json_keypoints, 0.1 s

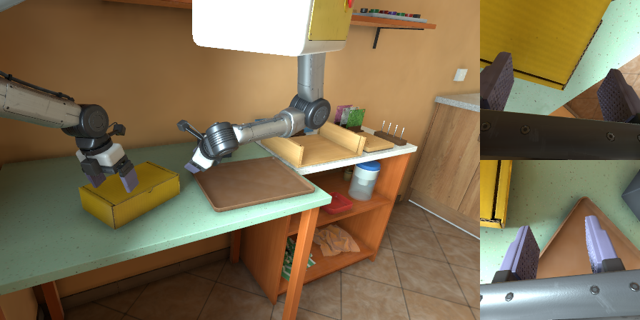R 287 -123 104, 71 -26 -65, 14 -86 50, 53. L 354 119 115, -8 -25 -97, -98 -17 12, 94. Base. Camera -209 522 485, 42 -80 -42, -87 -49 6
{"right": {"points": [201.6, -91.8, 182.2, 282.0, -92.4, 86.0, 292.1, -154.5, 122.2]}, "left": {"points": [363.5, 149.4, 230.9, 298.3, 109.6, 122.2, 409.7, 129.3, 108.0]}, "base": [0.0, 0.0, 0.000]}

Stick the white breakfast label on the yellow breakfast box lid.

{"right": {"points": [211.7, -147.2, 179.4, 283.1, -163.9, 77.2, 301.4, -218.0, 126.7]}, "left": {"points": [299.7, 213.8, 226.5, 254.2, 150.5, 119.0, 362.0, 187.0, 112.3]}}
